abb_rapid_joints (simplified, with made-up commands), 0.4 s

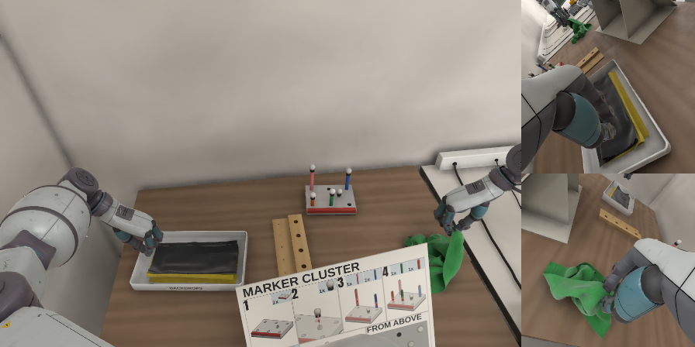R joints 87 76 -101 103 115 -39 -63, 552 -380 112, -1 0 -100, 34 94 0, 0, tips 22 51 152, 31 69 154, 6 67 153. L joints 83 51 -84 55 122 -81 -113, 726 451 114, 6 -2 -100, 30 96 0, 0, tips 20 -51 152, 30 -65 155, 6 -64 154. Torso joints 530. Base. Camera 28 240 931, 73 -14 -66, -24 -97 -6
T_ROB_R: MoveAbsJ [87.4,75.6,-101.2,103.3,114.7,-39.4,-62.6], v10, fine, tool0;
T_ROB_R: g_MoveTo 0.0;
T_ROB_R: Set_thumb [22.4,51.1,151.6];
T_ROB_R: Set_index [31.0,69.0,154.0];
T_ROB_R: Set_middle [5.9,67.3,152.6];
T_ROB_L: MoveAbsJ [83.1,50.6,-84.1,55.1,122.2,-80.7,-112.7], v10, fine, tool0;
T_ROB_L: g_MoveTo 0.0;
T_ROB_L: Set_thumb [20.1,-51.1,152.3];
T_ROB_L: Set_index [30.4,-65.2,154.7];
T_ROB_L: Set_middle [5.7,-63.5,153.8];
Set_torso [530.3];
Set_base [0.0,0.0,0.0];

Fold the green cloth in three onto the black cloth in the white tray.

T_ROB_R: MoveAbsJ [90.8,77.8,-98.8,107.7,112.0,-43.7,-56.4], v150, fine, tool0;
T_ROB_R: Set_thumb [24.4,69.0,144.5];
T_ROB_R: Set_index [29.7,56.4,148.6];
T_ROB_R: Set_middle [6.2,62.8,150.6];
T_ROB_L: MoveAbsJ [85.3,51.9,-84.7,58.1,123.9,-81.2,-108.4], v100, fine, tool0;
T_ROB_L: g_MoveTo 5.1;
T_ROB_L: Set_thumb [20.7,-44.3,153.2];
T_ROB_L: Set_index [30.5,-71.3,155.5];
T_ROB_L: Set_middle [5.7,-70.2,154.8];
Set_base [-0.1,0.0,0.0];
